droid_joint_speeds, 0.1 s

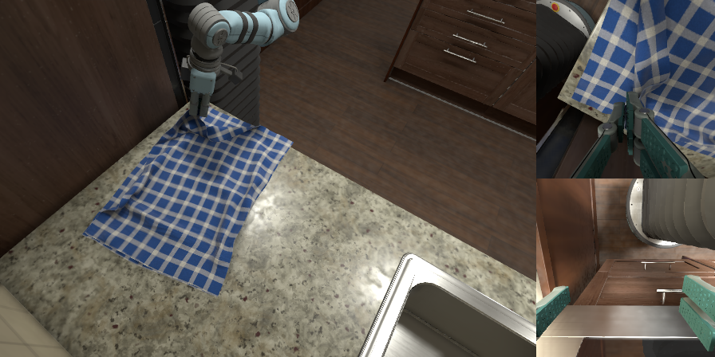R joints -16 13 125 13 -109 8, 223 -252 876, 0 0 -100, 0 100 0, 120. L joints 15 37 102 52 -106 -41, 380 326 978, 11 -22 -97, 80 60 -5, 2. Torso joints 470. Camera 747 768 1527, -46 -28 -85, -57 82 3

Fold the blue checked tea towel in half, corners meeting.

[0.00, 0.00, 0.00, 0.00, 0.00, 0.00, 0.00, -0.19, 0.05, 0.19, 0.20, 0.08, 0.82, 1.00, 0.000]
